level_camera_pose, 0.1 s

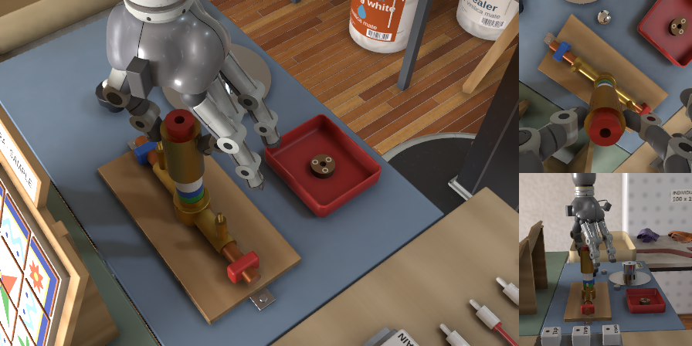R -87 502 425, 0 100 0, 95 0 -31, 36, tips 0 -32 175, 30 95 177, 0 28 177, -30 95 176. Camera 1515, 0 80 59, 100 0 0
R478626356500600500595500469036t500500500i500500500m500500500r500500500

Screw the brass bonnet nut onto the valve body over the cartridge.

R478627356500600500595500469022t500523492m500465486
